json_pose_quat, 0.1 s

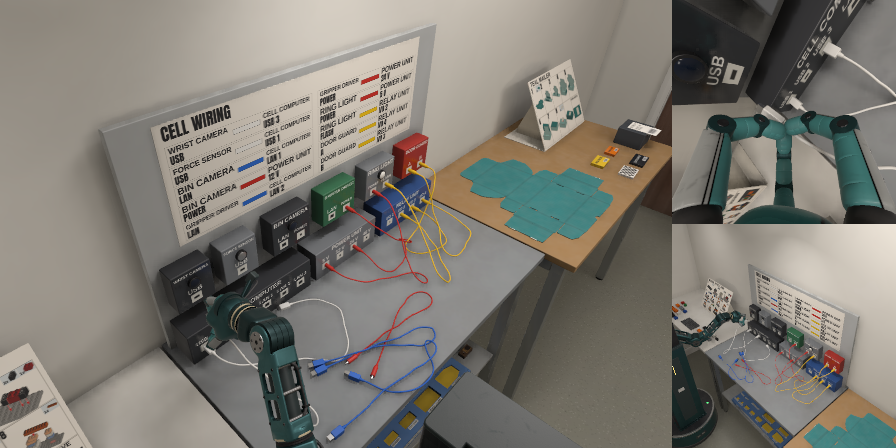R -150 -653 157, 0 -63 -77, 1 77 -63, 0, tips 0 -7 133, 8 5 139, -7 4 139. Base. Camera 178 8 976, -58 -54 -61, -69 73 1
{"arm": {"position": [-0.150, -0.653, 0.157], "rotation": [0.001, 0.007, 0.942, -0.336], "gripper": 0.000, "thumb": [0.000, -0.007, 0.133], "index": [0.008, 0.005, 0.139], "middle": [-0.007, 0.004, 0.139]}, "base": [0.000, 0.000, 0.000]}

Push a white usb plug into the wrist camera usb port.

{"arm": {"position": [-0.162, -0.677, 0.173], "rotation": [0.001, 0.007, 0.940, -0.340], "gripper": 0.003, "thumb": [0.000, 0.000, 0.128], "index": [-0.013, -0.007, 0.119], "middle": [0.013, -0.008, 0.119]}}
